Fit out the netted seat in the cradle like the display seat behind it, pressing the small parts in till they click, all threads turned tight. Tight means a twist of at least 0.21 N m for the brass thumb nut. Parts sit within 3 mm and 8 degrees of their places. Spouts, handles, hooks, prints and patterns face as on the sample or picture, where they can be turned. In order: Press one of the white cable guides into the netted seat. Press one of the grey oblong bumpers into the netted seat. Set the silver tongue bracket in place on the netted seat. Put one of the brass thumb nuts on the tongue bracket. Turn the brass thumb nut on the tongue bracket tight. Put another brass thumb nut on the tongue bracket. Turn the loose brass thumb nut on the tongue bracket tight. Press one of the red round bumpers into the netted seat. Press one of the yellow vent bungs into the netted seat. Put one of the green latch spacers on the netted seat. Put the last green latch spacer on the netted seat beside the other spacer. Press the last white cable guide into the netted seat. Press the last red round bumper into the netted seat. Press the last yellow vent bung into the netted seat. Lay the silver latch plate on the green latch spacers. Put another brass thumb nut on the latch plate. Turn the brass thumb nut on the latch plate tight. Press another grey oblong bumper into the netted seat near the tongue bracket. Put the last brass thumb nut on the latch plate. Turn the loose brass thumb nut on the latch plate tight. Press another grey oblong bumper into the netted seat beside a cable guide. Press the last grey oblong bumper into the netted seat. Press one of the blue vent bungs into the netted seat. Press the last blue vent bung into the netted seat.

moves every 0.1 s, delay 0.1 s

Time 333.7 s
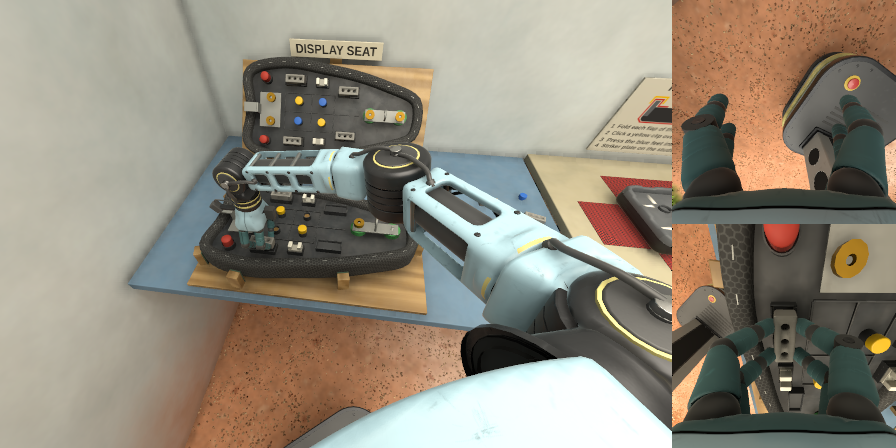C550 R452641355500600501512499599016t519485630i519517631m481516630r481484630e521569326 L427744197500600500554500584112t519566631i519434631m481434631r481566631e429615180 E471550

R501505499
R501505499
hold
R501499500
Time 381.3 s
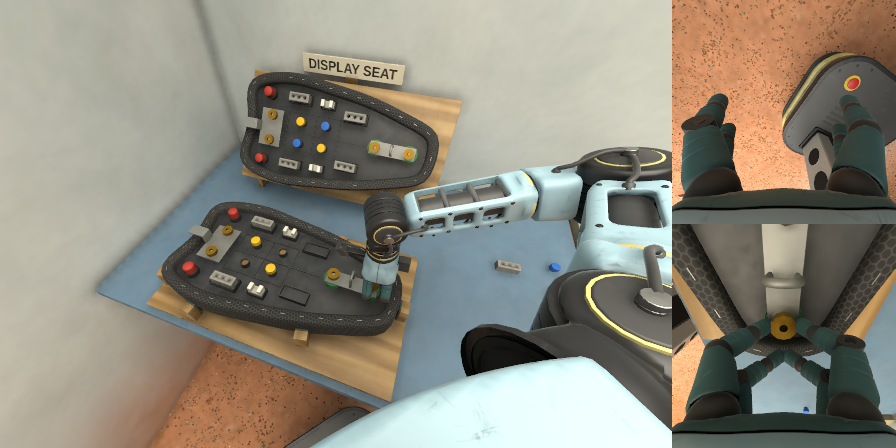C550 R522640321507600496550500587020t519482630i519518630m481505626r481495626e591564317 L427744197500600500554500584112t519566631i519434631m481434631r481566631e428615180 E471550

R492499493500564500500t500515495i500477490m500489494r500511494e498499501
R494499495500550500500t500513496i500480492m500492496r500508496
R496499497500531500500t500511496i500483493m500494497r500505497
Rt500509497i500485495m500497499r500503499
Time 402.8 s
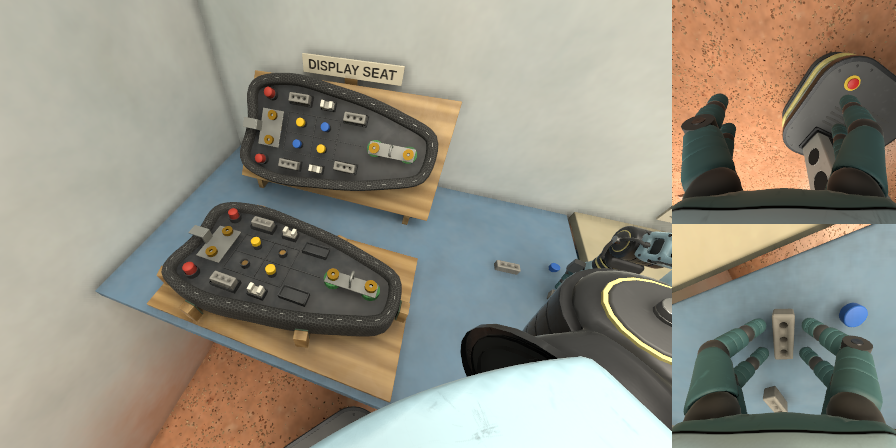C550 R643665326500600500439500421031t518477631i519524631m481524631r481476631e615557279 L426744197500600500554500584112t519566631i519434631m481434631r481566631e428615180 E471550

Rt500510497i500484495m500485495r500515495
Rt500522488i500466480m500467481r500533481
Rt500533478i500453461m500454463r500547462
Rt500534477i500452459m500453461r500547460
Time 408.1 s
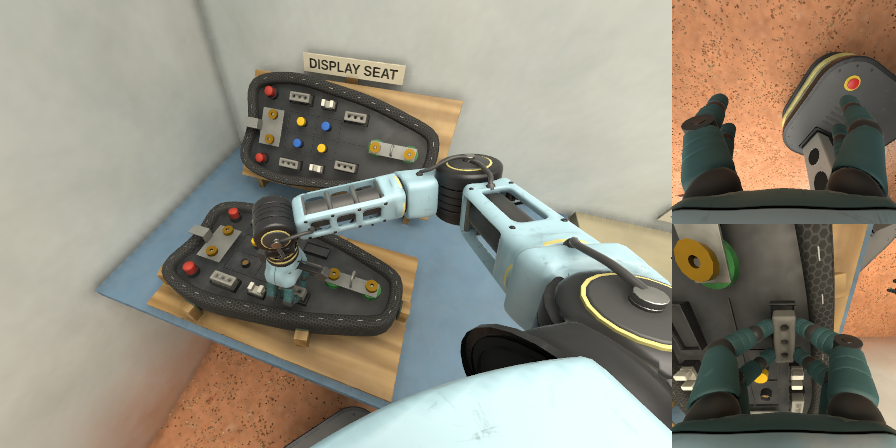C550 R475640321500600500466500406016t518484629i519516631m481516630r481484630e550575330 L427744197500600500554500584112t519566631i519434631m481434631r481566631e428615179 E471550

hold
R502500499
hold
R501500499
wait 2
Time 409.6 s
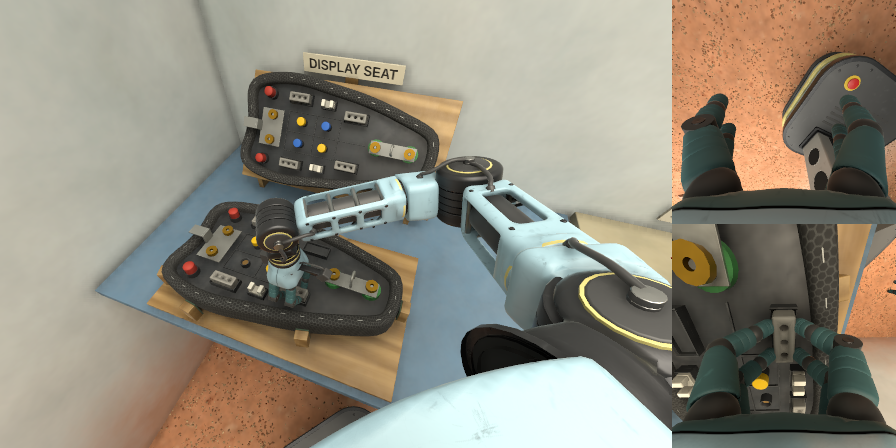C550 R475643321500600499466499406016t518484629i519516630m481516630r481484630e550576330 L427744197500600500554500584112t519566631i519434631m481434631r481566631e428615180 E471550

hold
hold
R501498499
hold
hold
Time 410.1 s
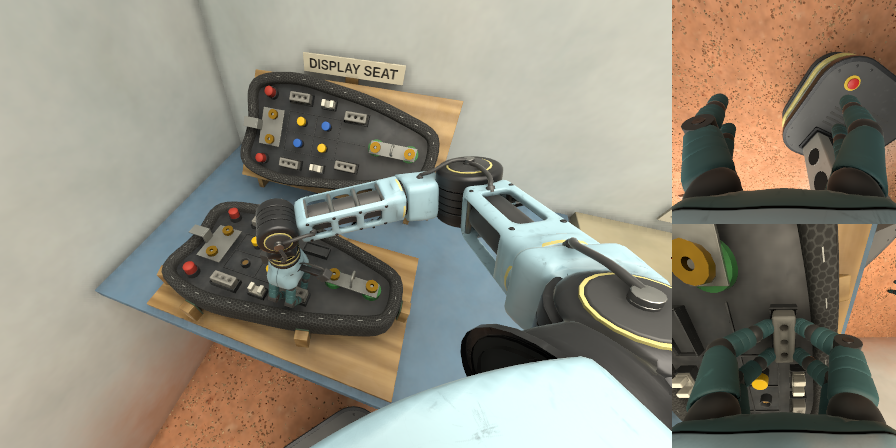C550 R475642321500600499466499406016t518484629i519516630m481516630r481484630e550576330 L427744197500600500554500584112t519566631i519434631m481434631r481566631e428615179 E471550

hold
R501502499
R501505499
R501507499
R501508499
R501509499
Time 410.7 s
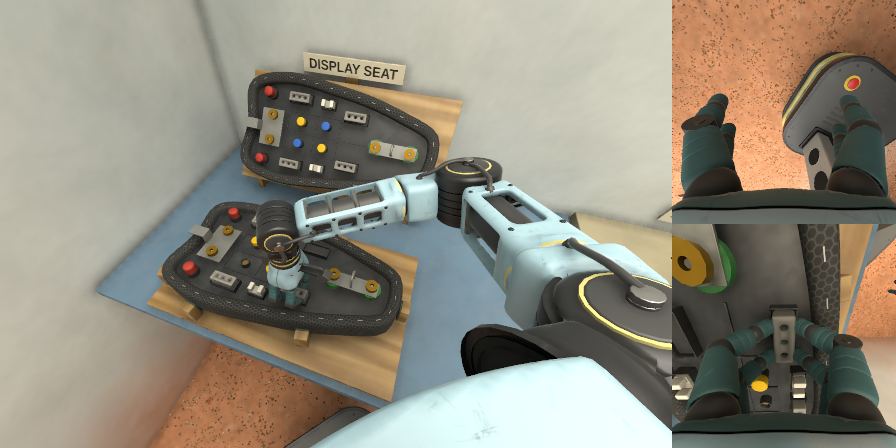C550 R475643321500600499466499406016t518484629i519516630m481516630r481484630e550577330 L427744197500600500554500584112t519566631i519434631m481434631r481566631e428615180 E471550

R501511499500500500500
R502511499t500535476i500452456m500452457r500548457
R502511499
hold
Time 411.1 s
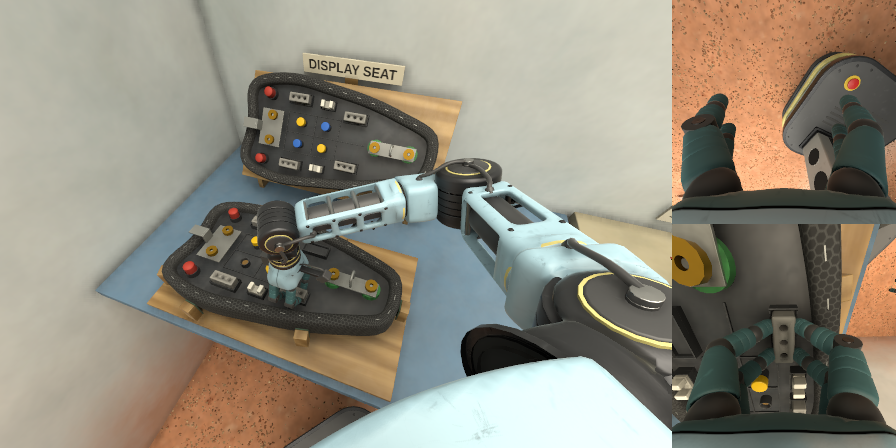C550 R474644322499600499466499406016t518484629i519516630m481516630r481484630e550577330 L427744198500600500554500584112t519566631i519434631m481434631r481566631e428615180 E471550

hold
R501508499
R501504499t501533479i500453460m500454461r500547460
R501501499t501529484i500458469m500459470r500542469
R501498499t500521490i500468482m500469482r500532482
Rt500507498i500488496m500488496r500512496
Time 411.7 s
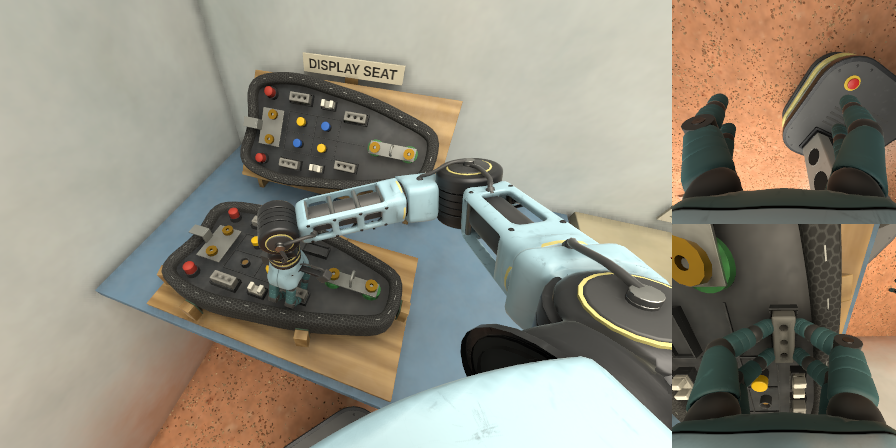C550 R475643322499600499466499406016t519484629i519516630m481516630r481484630e550577330 L427744197500600500554500584112t519566631i519434631m481434631r481566631e428615180 E471550

Rt499499500i500501500m500501500r500499500
R501498499t500497500i500503500m500503500r500497500
Rt500497499i500503499r500497499
R501499499
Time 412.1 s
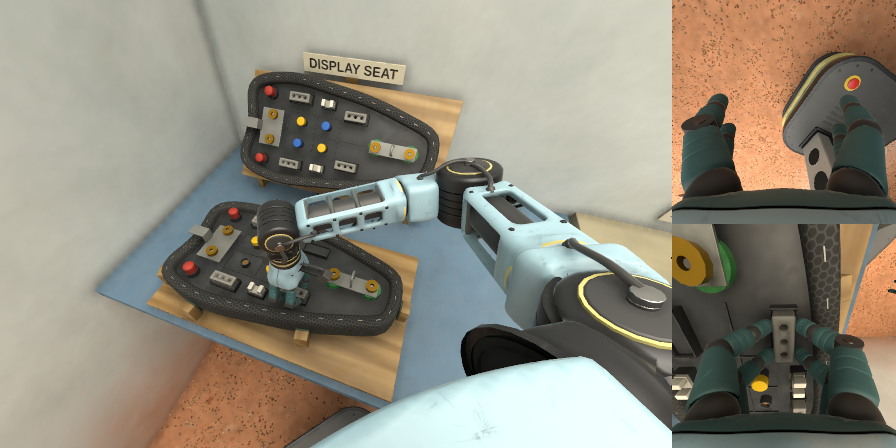C550 R475643321500600499466499406023t518480630i519519631m481519630r481480630e550577330 L427744197500600500554500584112t519566631i519434631m481434631r481566631e428615179 E471550

Rt500499500m500501500r500499500
Ri500503500m500502500r500498500
R501498499t500498502i500503501m500503501r500497501
R501492499m500503501
R503485500t500495501i500505501m500505501r500495501
R511476502
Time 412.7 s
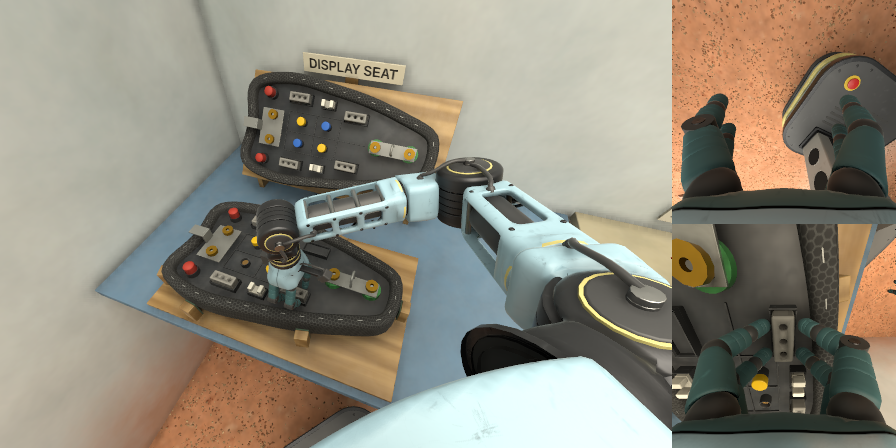C550 R475642321500600499466499406029t518478631i519523631m481522631r481477631e551576330 L427744197500600500554500584112t519566631i519434631m481434631r481566631e428615179 E471550

R523470505i500503500
R542469508m500502500
R559472511500499500500
R571475514
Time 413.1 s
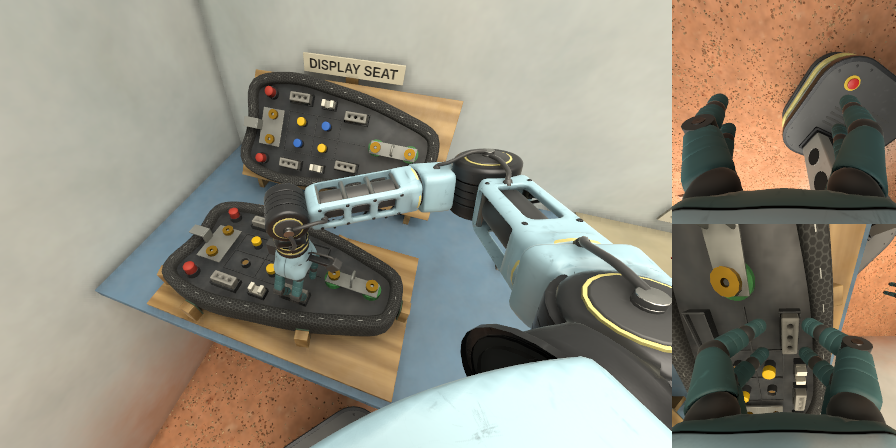C550 R484633323499600499466499406036t518474631i519526631m481526631r481474631e563571330 L427744197500600500554500584112t519566631i519434631m481434631r481566631e429615179 E471550

R577478515
R579482515500499499500
R580488515500498499500
R581497515
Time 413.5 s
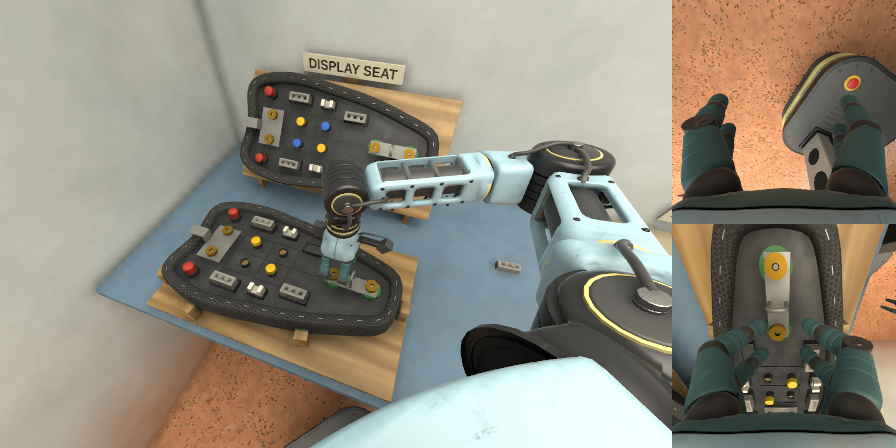C550 R507626328499600500467499406036t518474631i519526631m481526631r481474631e587564321 L427744197500600500554500584112t519566631i519434631m481434631r481566631e428615179 E471550

R581504515500498499500
R581511515
R580514515
R580517515500499499500
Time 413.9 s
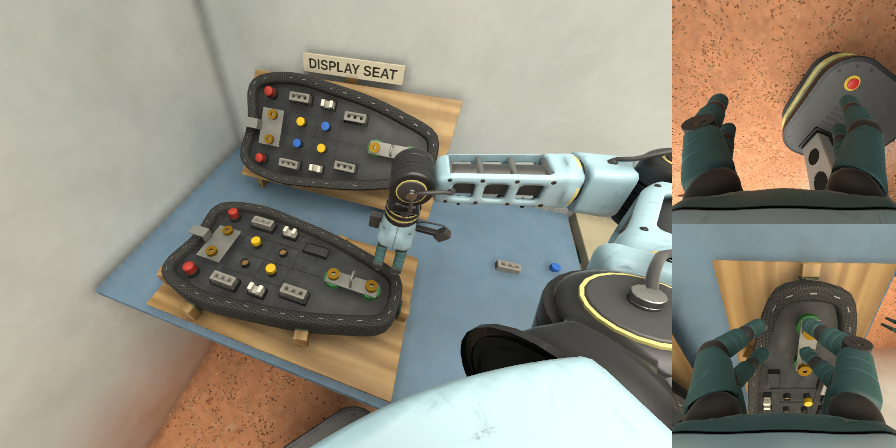C550 R533627333499600499469499405036t518474631i519526631m481526631r481474631e605556303 L427744197500600500554500584112t519566631i519434631m481434631r481566631e428615180 E471550

R579517515e526481453
R579517515501499499500e518484459
R579517515501498499500e515487462
R579518515
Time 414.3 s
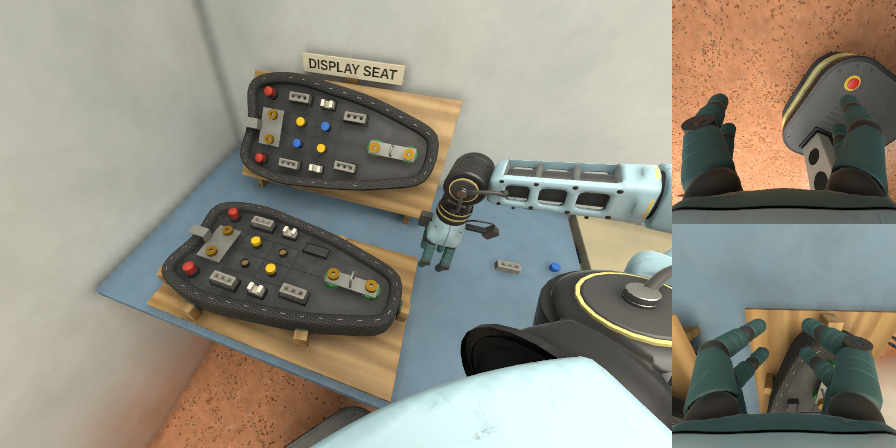C550 R559633339499600499470499405036t518474631i519526631m481526631r481474631e612550289 L427744197500600500554500584112t519566631i519434631m481434631r481566631e428615180 E471550

R579517515
R579517515501499499500
R579517515
R579517515501498499500
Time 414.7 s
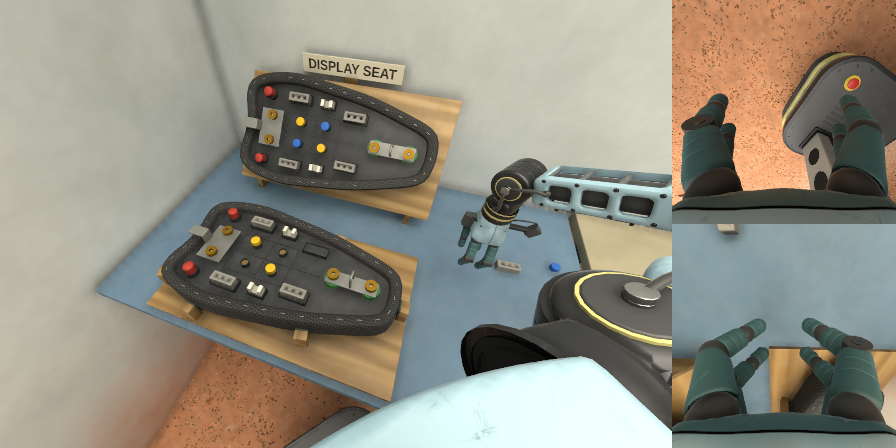C550 R581638343499600499471499404036t518474631i519526631m481526631r481474631e613548283 L427744197500600500554500584112t519566631i519434631m481434631r481566631e428615180 E471550

R578517515e500506503
R571516514e499509507
R561516513501499498500e498512511
R542521509e496511515
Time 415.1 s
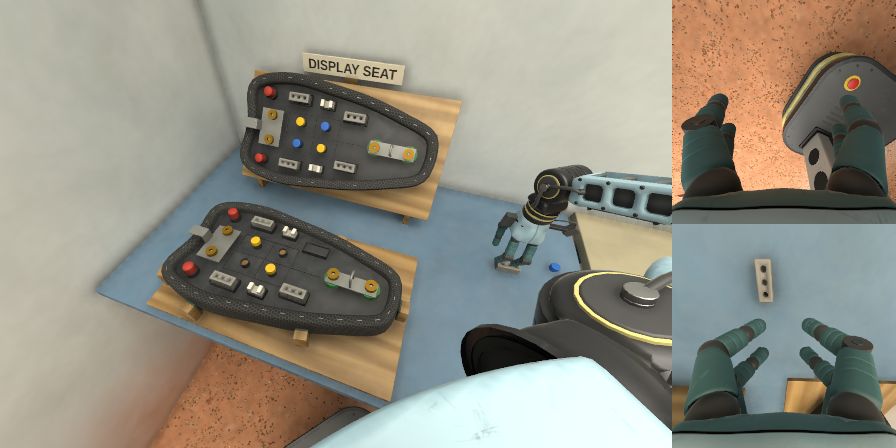C550 R609645348498600499473499404036t518474631i519526631m481526631r481474631e613550284 L427744197500600500554500584112t519566631i519434631m481434631r481566631e428615180 E471550

R525525505
R510524502
R503518501
R500511500
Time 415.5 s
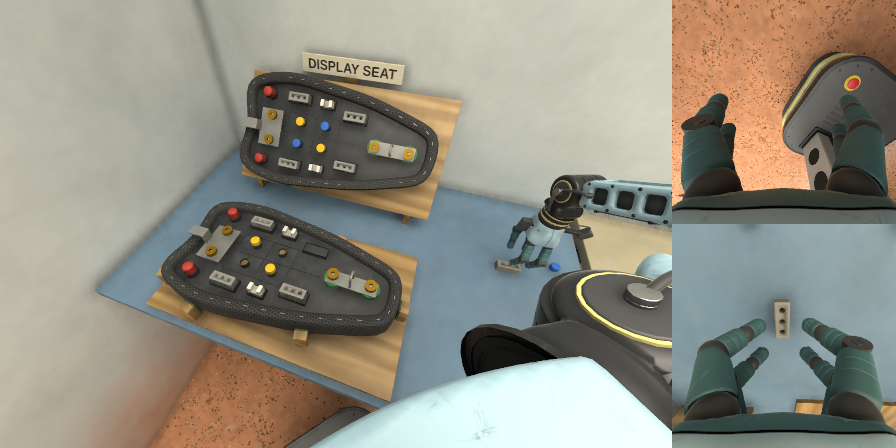C550 R618652350500600500474500404036t518474631i519526631m481526631r481474631e612553289 L427744197500600500554500584112t519566631i519434631m481434631r481566631e427615179 E471550

hold
R499501500500500500500
hold
hold
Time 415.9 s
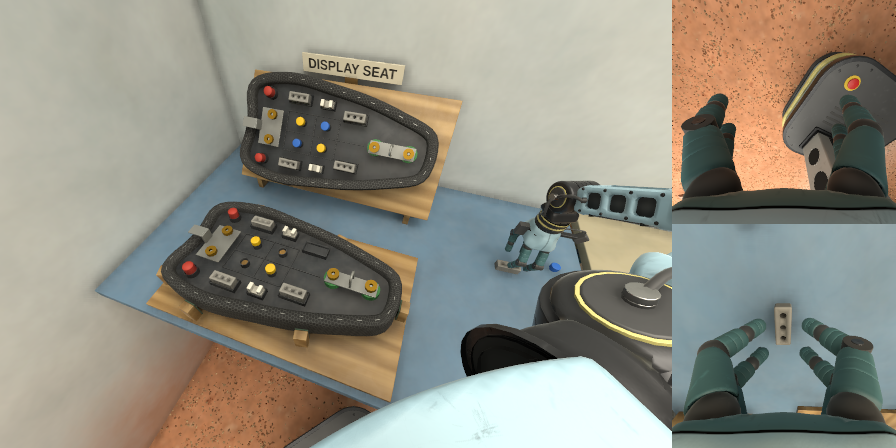C550 R619654350500600500474500404036t518474631i519526631m481526631r481474631e612553290 L427744197500600500554500584112t519566631i519434631m481434631r481566631e428615179 E471550

hold
R498503500
R498508500
R497514500
R498518500
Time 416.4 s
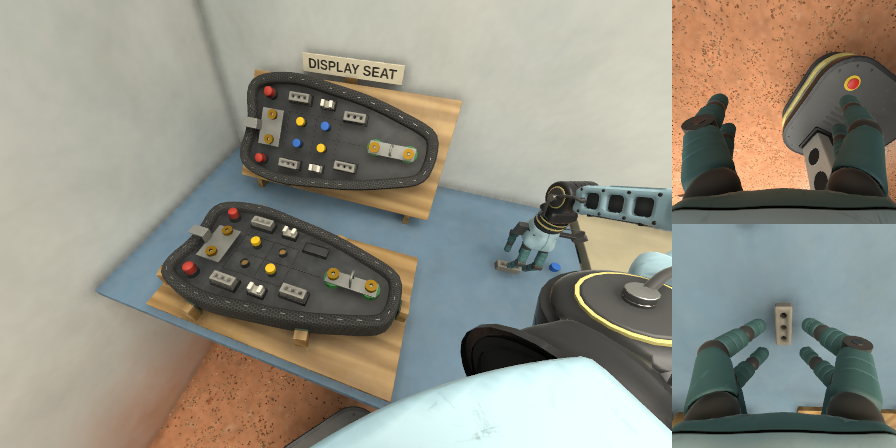C550 R618656351500600500474500404036t518474631i519526631m481526631r481474631e611554291 L427744197500600500554500584112t519566631i519434631m481434631r481566631e428615180 E471550

R498519500
R499518500
R499515499
R500511499t500506500i500494500m500494500r500506500
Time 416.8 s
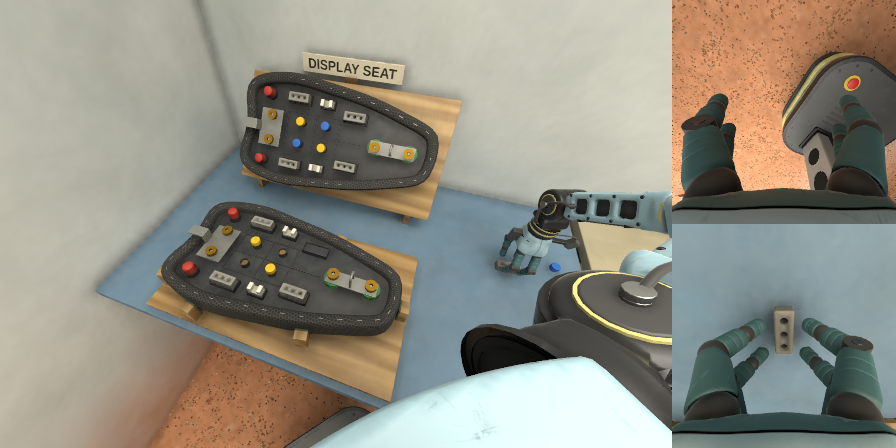C550 R618662351500600500474500404036t518474631i519526631m481526631r481474631e610556294 L427744197500600500554500584112t519566631i519434631m481434631r481566631e428615179 E471550

R499507499t500512500i500488500m500487500r500512500
Rt500509500i500491500m500491500r500509500
Rt500510496i500484494m500483494r500517494
Rt500523488i500465480m500465480r500535480
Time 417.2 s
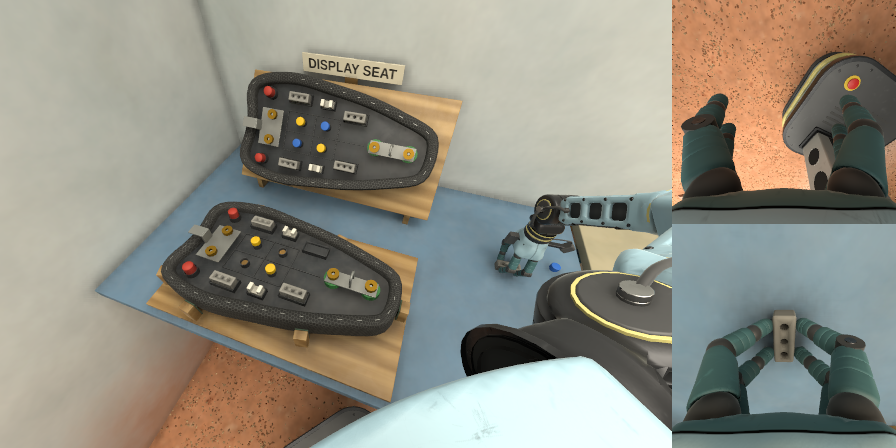C550 R618665351500600500474500404021t518482631i519519631m481518632r481481631e609557296 L427744197500600500554500584112t519566631i519434631m481434631r481566631e428615179 E471550

Rt500534478i500452461m500452460r500548461
Rt500535477i500451457m500451456r500549457
hold
hold
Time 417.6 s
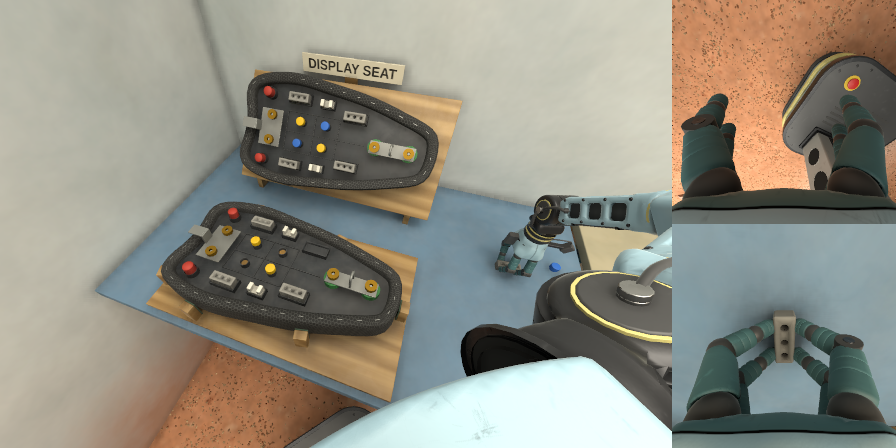C550 R618665351500600500474500404015t518485629i519516630m481516630r481485630e609557296 L427744197500600500554500584112t519566631i519434631m481434631r481566631e428615179 E471550

Rm500452456
hold
R498498500
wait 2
R499499499
hold
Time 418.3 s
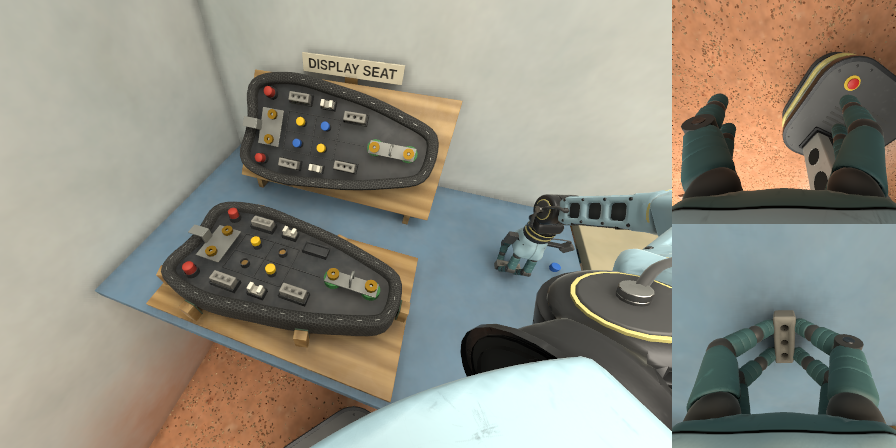C550 R617665351500600500474500404015t518485629i519516630m481516630r481485630e609557296 L427744197500600500554500584112t519566631i519434631m481434631r481566631e428615179 E471550

hold
R499492499
R498483499
R493466499
R484453499
R467450500500501500500
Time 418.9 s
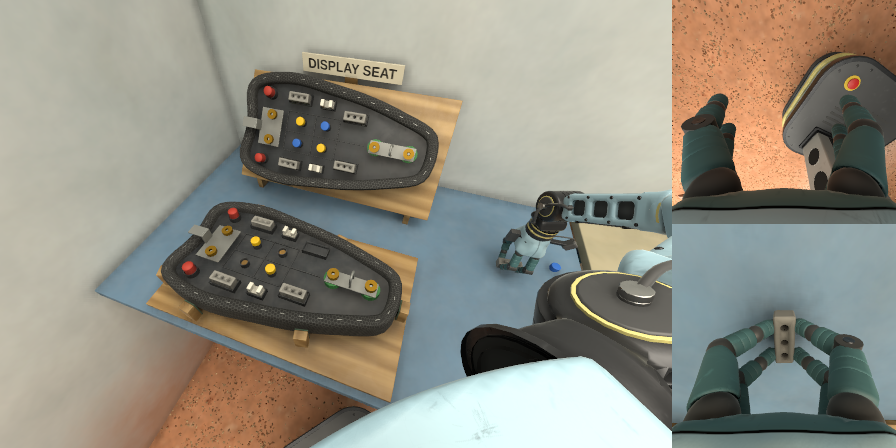C550 R617660350500600500474500404015t518485629i519516630m481516630r481485630e610555293 L427744197500600500554500584112t519566631i519434631m481434631r481566631e427615179 E471550

R448456500e507491481
R433467501
R424478501500501500500
R419484501500502500500
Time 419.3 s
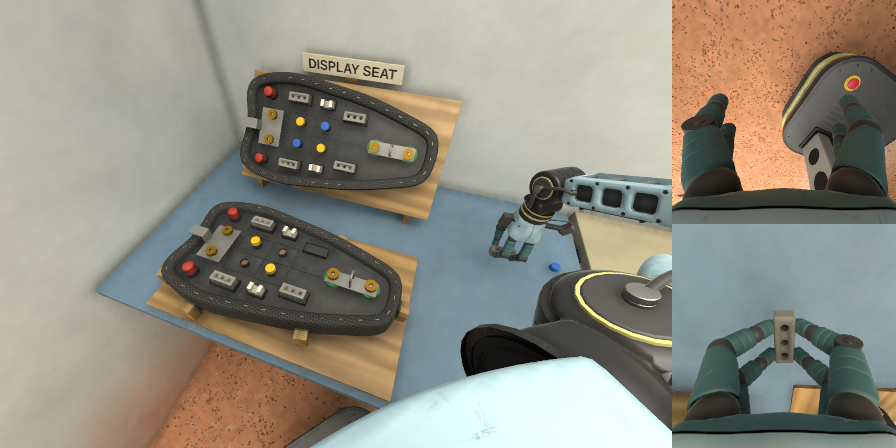C550 R600645351500600500473500404015t518485629i519516630m481516630r481485630e612551287 L427744197500600500554500584112t519566631i519434631m481434631r481566631e428615180 E471550

R416487500
R416488500
R416489499500501501500
R417489499
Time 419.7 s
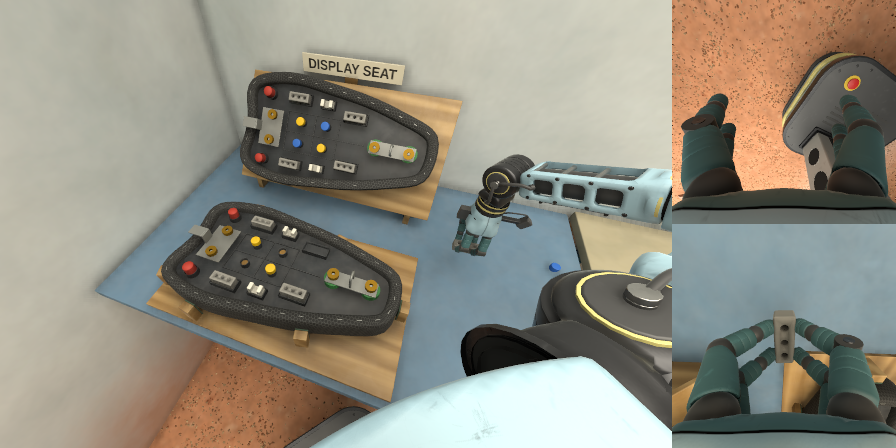C550 R577641351501600500471500404015t518485629i519516630m481516630r481485630e611552292 L427744197500600500554500584112t519566631i519434631m481434631r481566631e428615180 E471550

R417489499500502501500
R417489500
R417489500t501533479i500452456m500452455r500547457
R417489500500501501500e459516545
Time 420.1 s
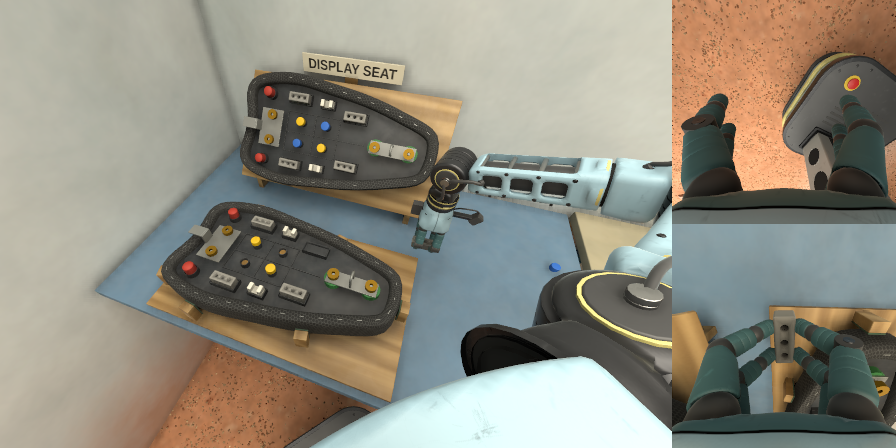C550 R547638352501600500469500405015t518485629i519516630m481516630r481485630e601559308 L427744197500600500554500584112t519566631i519434631m481434631r481566631e428615180 E471550

R417490499500502501500
R417491499
R417492499
R417492499500501500500
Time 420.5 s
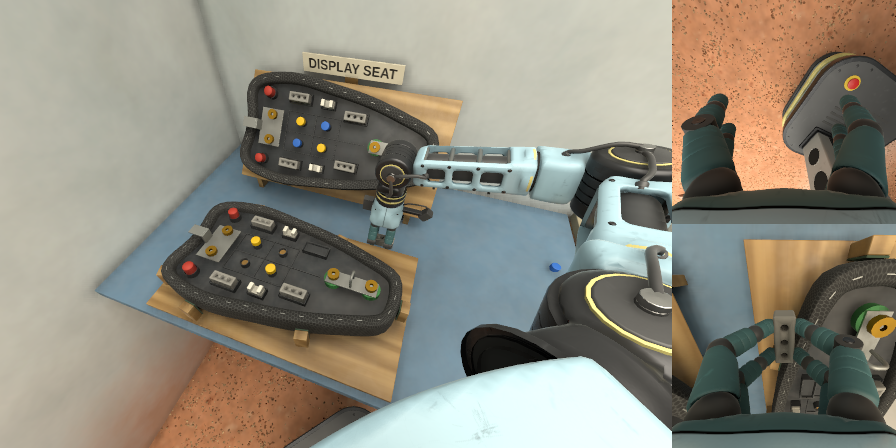C550 R523635352500600500468500405015t519485629i519516630m481516630r481485630e590563319 L427744197500600500554500584112t519566631i519434631m481434631r481566631e428615179 E471550

R419493499500501500500
R427495499
R438498499501501501500
R457507499
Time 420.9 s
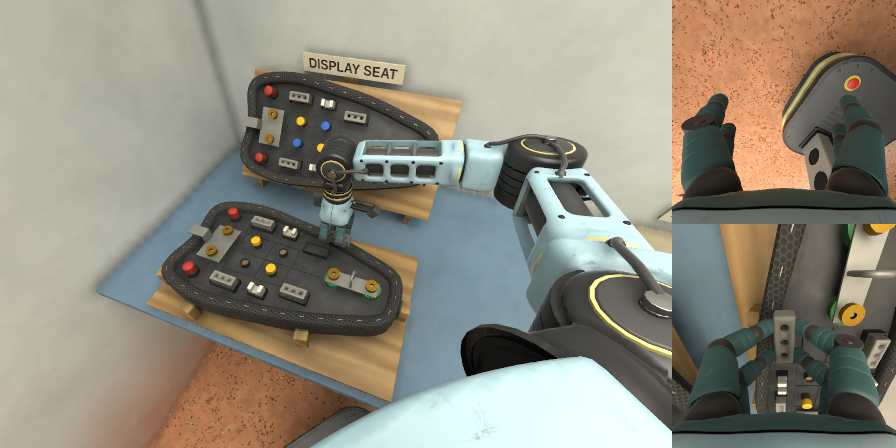C550 R497633352501600499467500406015t519485629i519516630m481516630r481485630e568567329 L427744197500600500554500584112t519566631i519434631m481434631r481566631e428615179 E471550

R475517499
R490520499
R497517499
R500511499e498501500
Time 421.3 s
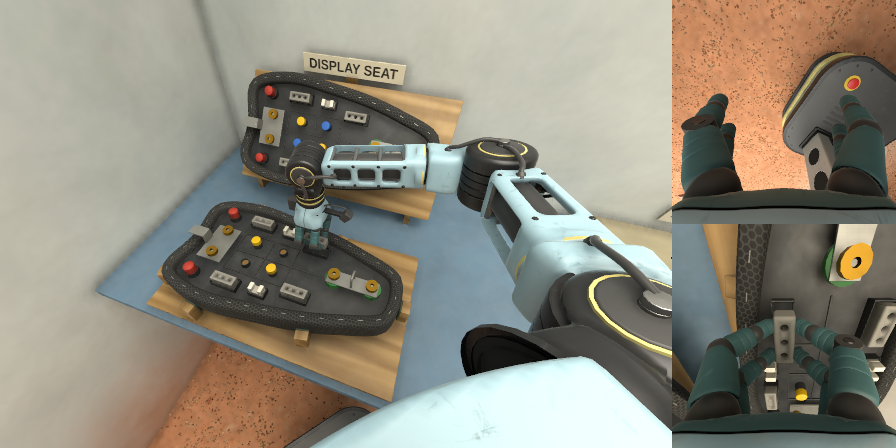C550 R486637352501600500466500406015t519485629i519516630m481516630r481485630e558570331 L427744197500600500554500584112t519566631i519434631m481434631r481566631e428615179 E471550

hold
hold
hold
R501500500
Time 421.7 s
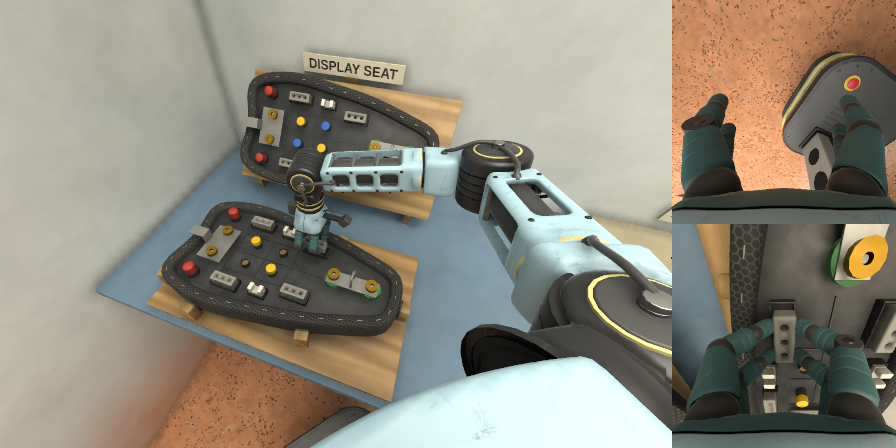C550 R485640352500600500466500406016t519485629i519516630m481516630r481484630e557570331 L427744197500600500554500584112t519566631i519434631m481434631r481566631e428615179 E471550

hold
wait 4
R502500499
hold
hold
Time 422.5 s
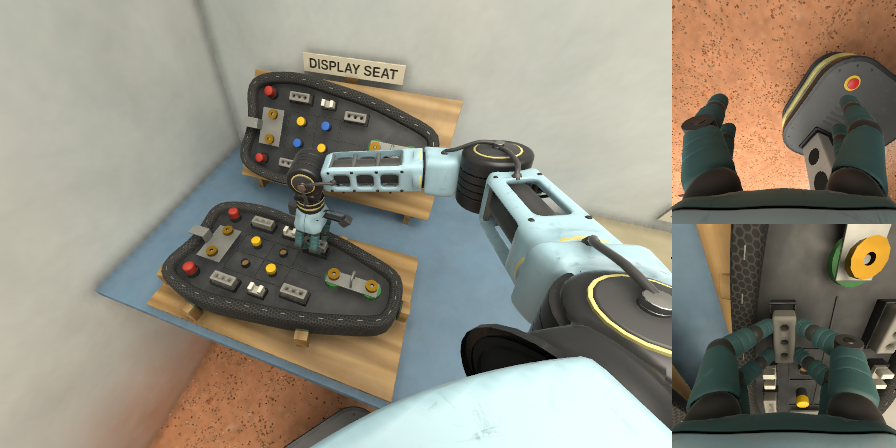C550 R486640352500600500466500406016t519485629i519516630m481516630r481484630e558570331 L427744197500600500554500584112t519566631i519434631m481434631r481566631e428615179 E471550

R501499499
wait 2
R501500499
hold
R502502499
R502503499
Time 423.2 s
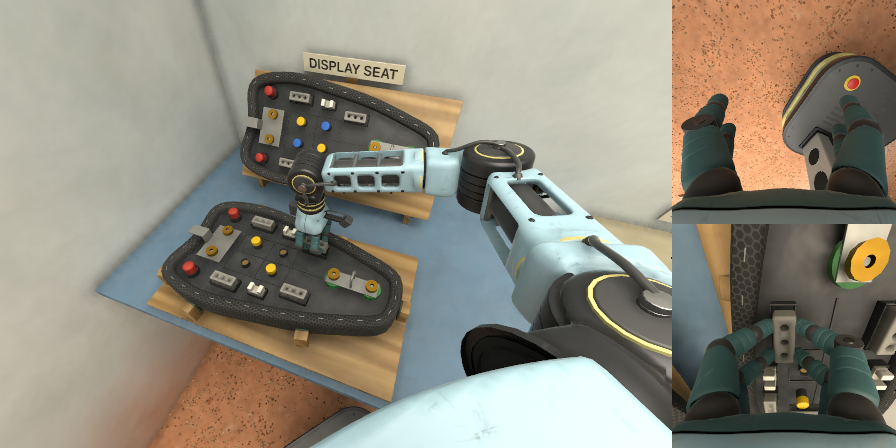C550 R486640352500600500466500406016t519485629i519516630m481516630r481484630e558570331 L427744197500600500554500584112t519566631i519434631m481434631r481566631e428615179 E471550

R501505499
R501505500
R500505500t499533480r500548456
R501505500
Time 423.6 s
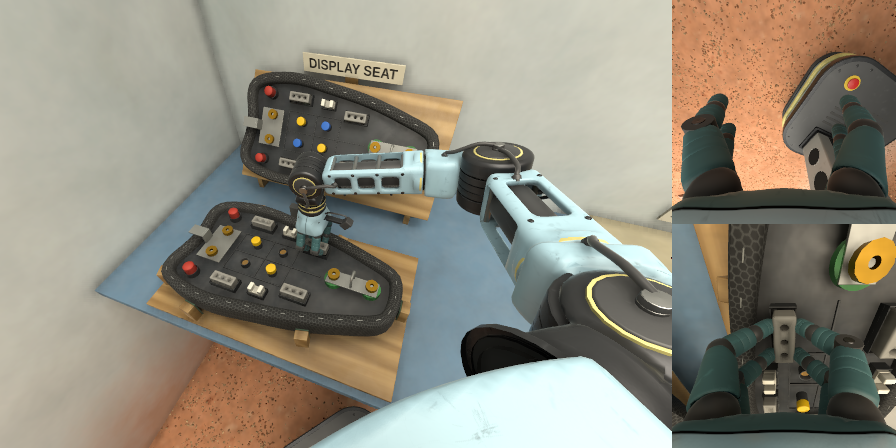C550 R486642352500600500466500406016t519485629i519516630m481516630r481484630e558571331 L427744197500600500554500584112t519566631i519434631m481434631r481566631e428615179 E471550

R501504499
hold
hold
hold
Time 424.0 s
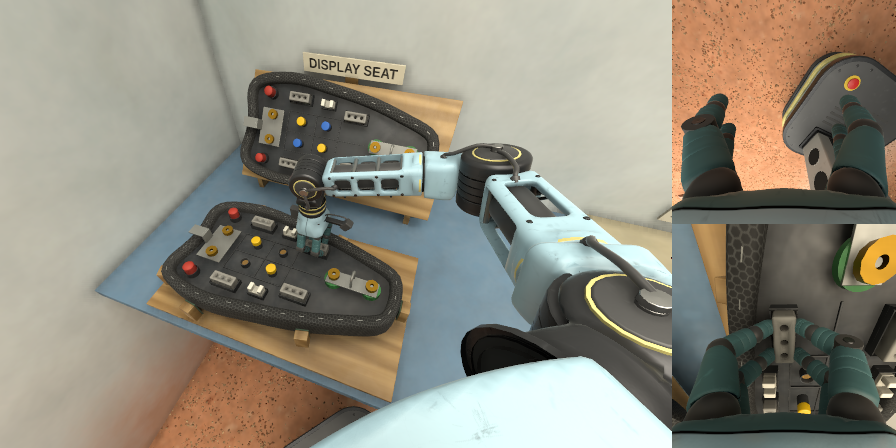C550 R486643352500600500466500406016t518484629i519516630m481516630r481484630e558571331 L427744197500600500554500584112t519566631i519434631m481434631r481566631e428615179 E471550

hold
R500501499
R500502499
R500504499
R501507499
R501509499
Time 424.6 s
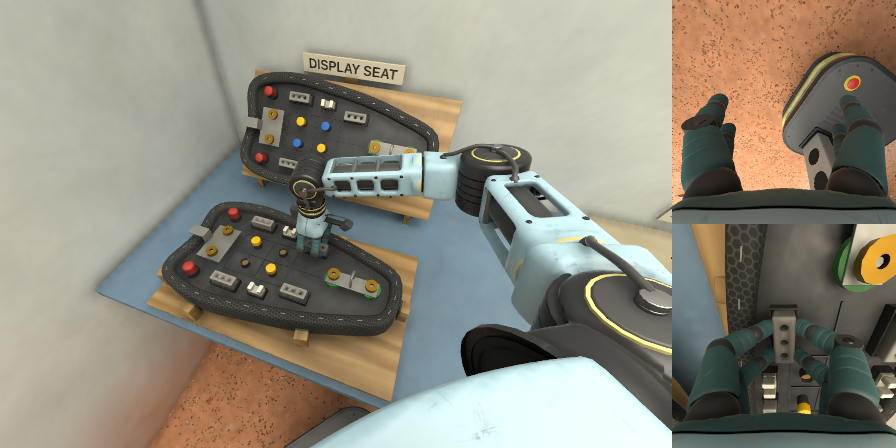C550 R486643352500600500466500406016t518484629i519516630m481516630r481484630e557571331 L427744197500600500554500584112t519566631i519434631m481434631r481566631e428615180 E471550

R501511499
R501512499
Rt501535477i500452457m500452456
hold
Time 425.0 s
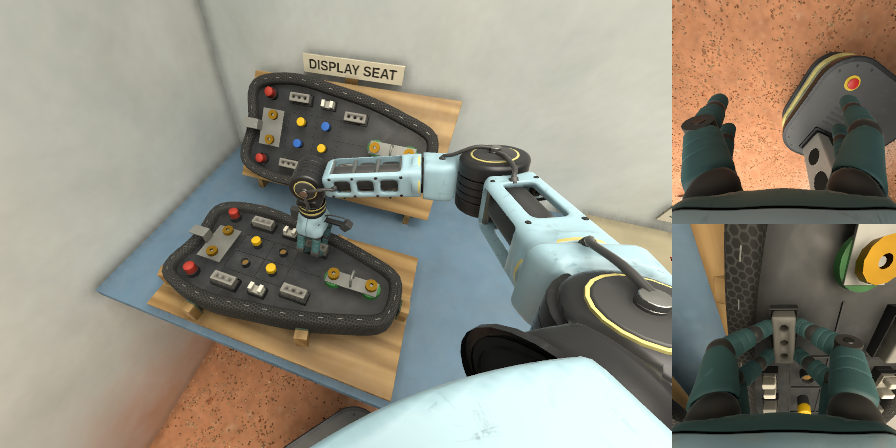C550 R486644353499600501466500406016t518484629i519516630m481516630r481484630e557572332 L427744198500600500554500584112t519566631i519434631m481434631r481566631e428615180 E471550

hold
R501508499
R501504499t500533479i500453461m500453460r500547460
R501501499t500529483i500458469m500458468r500542468
R501498499t500520490i500468482m500468482r500532482
Rt500507497i500488495m500488495r500512495
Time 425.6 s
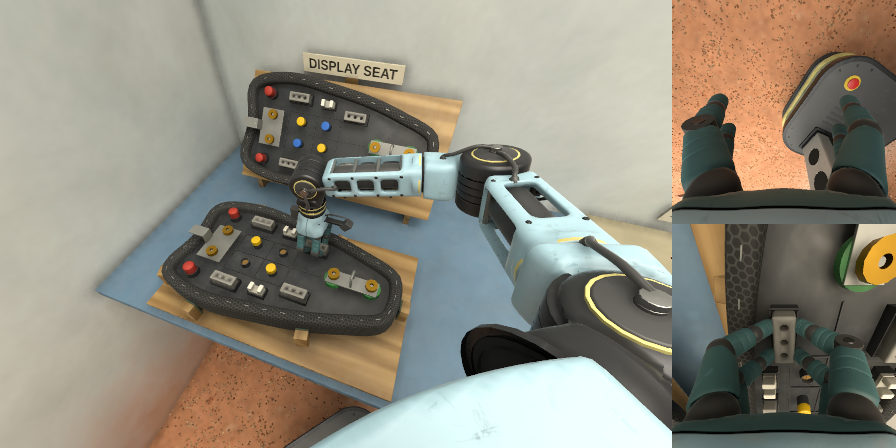C550 R486643352500600500466500406016t518484629i519516630m481516630r481484630e558572331 L427744197500600500554500584112t519566631i519434631m481434631r481566631e428615179 E471550

Rt500499500i500501500m500501500r500499500
R501498499t500497500i500503500m500503500r500497500
Rt500497500i500503500m500503500r500497500
hold
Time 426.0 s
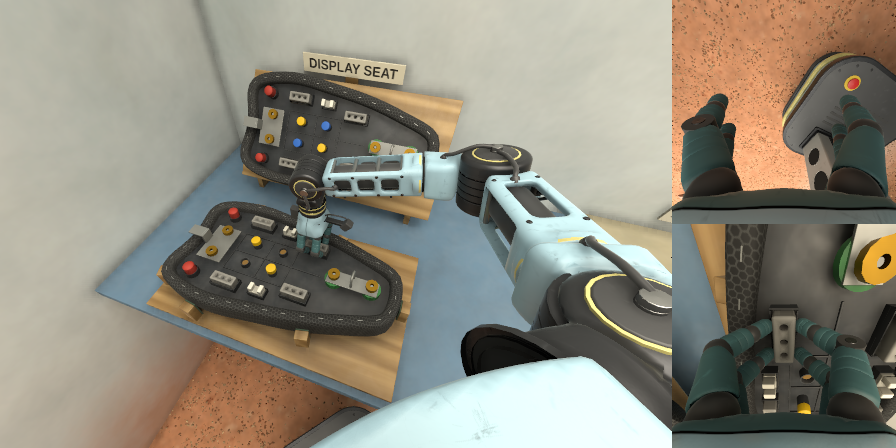C550 R486643352500600500466500406022t518481630i519519630m481519631r481481631e558571331 L427744197500600500554500584112t519566631i519434631m481434631r481566631e428615179 E471550

hold
R500499499t500499500i500502500m500503500r500498500
R500498499t500498501i500503500r500497500
R500492499t500497501
R502484499t500495501i500504500m500504500r500496500
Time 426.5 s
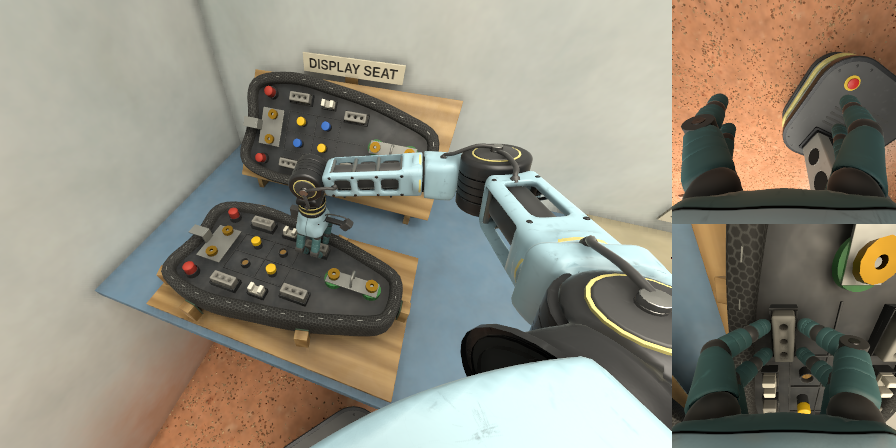C550 R486643352500600500466500406028t518478630i519522630m481522631r481478631e558571331 L427744197500600500554500584112t519566631i519434631m481434631r481566631e428615179 E471550

R512475499500498500500i500503501
R525470499500496500500
R546474498500492500500
R564483497500488500500
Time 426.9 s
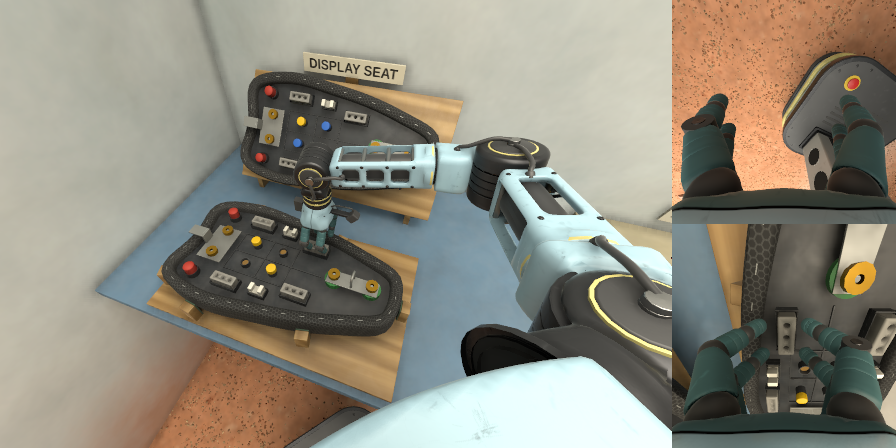C550 R493634352500600501470500405035t518474631i519526631m481526631r481475631e566567330 L427744197500600500554500584112t519566631i519434631m481434631r481566631e428615179 E471550

R577492497499486500500
R582498496499484499500
R584501496499484499500
R585503496499484499500
